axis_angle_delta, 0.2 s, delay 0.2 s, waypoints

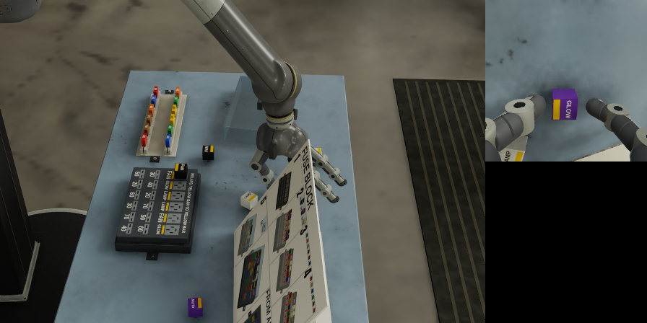R 719 -326 888, 9 -4 -99, 91 -41 10, 45, tips 0 -35 175, 30 125 157, 0 33 178, -30 124 157. Camera 574 -1607 2027, 3 77 -64, 100 -4 0

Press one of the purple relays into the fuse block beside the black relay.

position: 0.0 0.0 0.0; rotation: -0.08 -0.18 -0.98 0.9; gripper: 2.2; thumb: 0.0 0.9 0.0; index: 0.0 0.0 0.0; middle: 0.0 -1.2 0.0; ring: 0.0 0.0 0.0
